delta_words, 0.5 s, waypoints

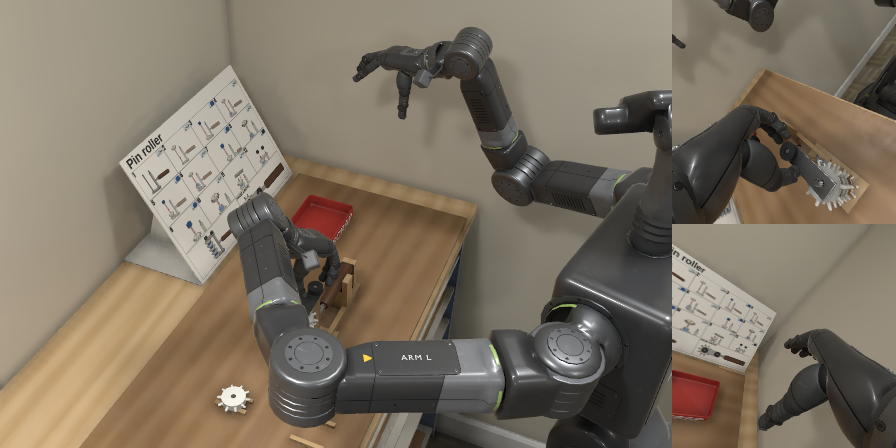R 97 769 1322, -30 92 24, -72 -38 57, 96, tips 15 -12 123, 21 106 124, 4 106 125, -13 107 122, -28 104 102. L -26 943 963, 0 100 0, -72 0 -70, 40, tips 15 -19 124, 23 -74 125, 6 -74 126, -10 -40 66, -21 -39 60. Base. Camera 1100, 1 64 77, 100 -1 0

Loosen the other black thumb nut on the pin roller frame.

R right 1 away 1t500500500i500500500r500500500 L right 1 down 1 away 1 cw 51 close 1t500500500m500500500r500500500l500500500 B500500500
